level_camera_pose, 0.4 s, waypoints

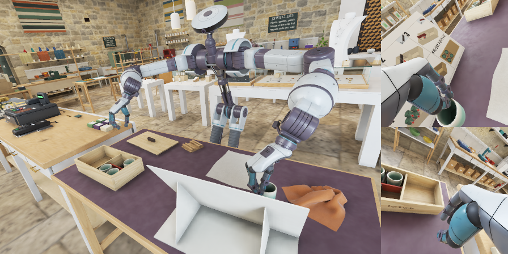R -466 407 1093, -1 100 0, -89 0 -46, 24, tips 21 36 153, 29 80 154, 6 80 154. L 193 480 539, 0 100 -1, 96 1 29, 0, tips 22 -47 153, 37 -60 154, 5 -64 154. Base. Camera 1421, -4 39 92, 99 11 0
R383602523499600500411500454024t500500500i500500500m500500500 L548620385500600499596501529000t500500500i500500500m500500500 B500500500

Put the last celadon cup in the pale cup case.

Rm500499500 L529611394500600499593500537000t503473490i492514493m501508496
